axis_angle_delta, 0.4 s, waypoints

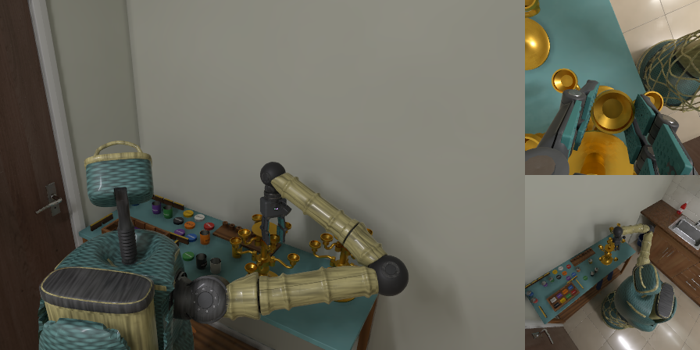R 391 -376 278, -14 -7 -99, -47 88 0, 42. Camera -870 -461 1174, 88 9 -46, 13 -99 4

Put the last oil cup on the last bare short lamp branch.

position: 0.2 0.1 -1.5; rotation: -0.22 -0.97 0.06 0.3; gripper: 3.3
